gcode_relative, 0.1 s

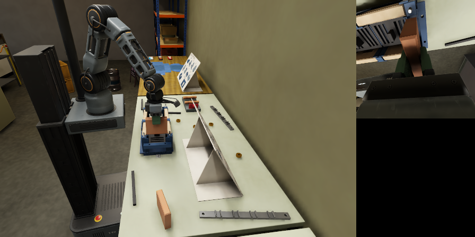R 335 -232 204, 0 0 -100, -13 -99 0, 22. Base. Camera 238 -1019 682, 22 83 -51, 97 -24 2

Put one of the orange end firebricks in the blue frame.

G91 G1 X-0.1 Y-0.5 Z-4.4 A0.0 B0.0 C0.0 S0.1
